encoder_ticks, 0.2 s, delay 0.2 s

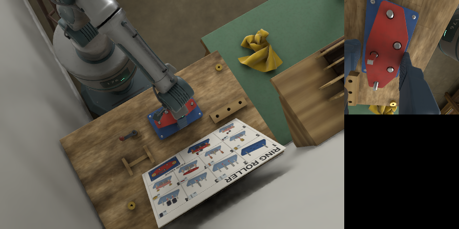R joints -16 13 110 2 64 -75, 454 126 83, -12 -1 -99, -99 1 12, 74. Torso joints 39. Camera 633 26 1033, -15 9 -98, 52 85 0
1869,2200,3295,2066,2770,1198,74,39

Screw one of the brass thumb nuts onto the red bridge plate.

1843,2169,3246,2062,2850,1169,74,40
